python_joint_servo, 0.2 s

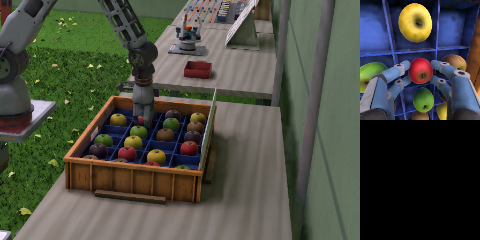R joints -3 27 122 24 32 -107, 751 75 71, 1 22 -98, 1 98 22, 41, tips 19 -27 146, 18 30 146, -18 28 146, -18 -27 146. Torso joints 378. Base. Camera 1075 -1788 797, -10 93 -35, 99 13 6
arm.servo_j([-0.045, 0.470, 2.130, 0.420, 0.565, -1.875])
arm.gripper.move(0.041)
arm.move_thumb(0.019, -0.027, 0.146)
arm.move_index(0.018, 0.030, 0.146)
arm.move_middle(-0.018, 0.028, 0.146)
arm.move_ring(-0.018, -0.027, 0.146)
torso.move(0.378)
base.move(0.000, 0.000, 0.000)

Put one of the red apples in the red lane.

arm.servo_j([-0.045, 0.467, 2.129, 0.416, 0.567, -1.871])
